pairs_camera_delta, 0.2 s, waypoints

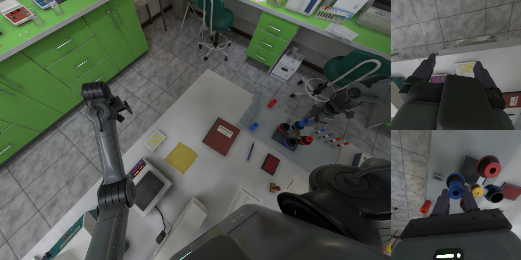R 620 -49 723, -1 36 93, -16 92 -35, 33. L -379 -72 656, -16 29 94, 84 -46 29, 94. Camera 814, 0 -36 -93

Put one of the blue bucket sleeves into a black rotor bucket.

R: position x=+0 y=+6 z=+15 rotation rx=-0.1 ry=+0.1 rz=-0.1 grip=-9
